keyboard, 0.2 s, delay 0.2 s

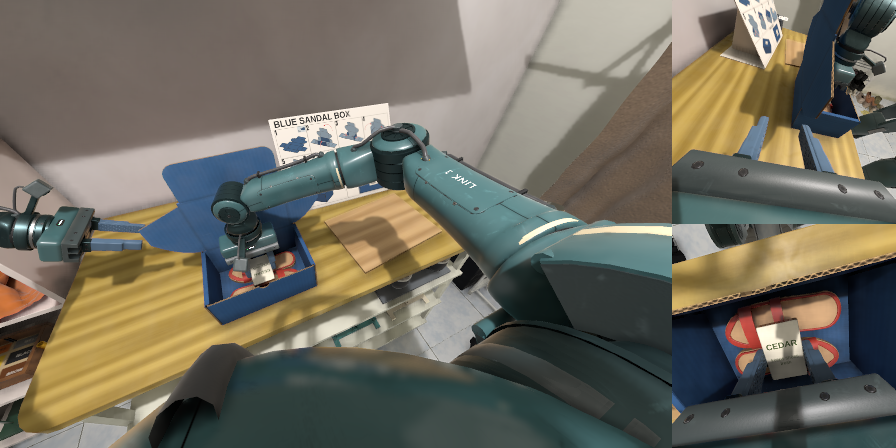R -187 469 315, 0 100 1, -91 0 -43, 49. L -435 366 326, 79 50 36, 43 -2 -90, 44. Base. Head -25 45. Camera 523, 0 71 71, 100 0 0

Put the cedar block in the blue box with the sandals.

R> z13
